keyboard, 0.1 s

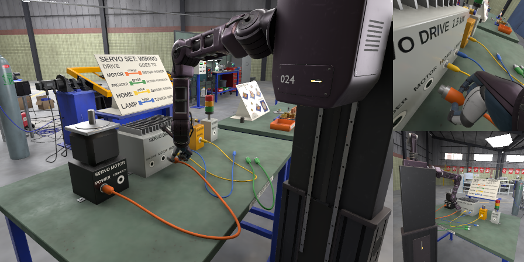R -92 422 938, -43 90 1, 53 24 81, 11, tips 15 22 91, 15 53 93, 5 38 53, -8 36 47, -18 35 43. Base. Camera 471, 0 29 96, 100 1 0

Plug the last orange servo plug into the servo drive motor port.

> a4 f2 w2 k2 j1 x11
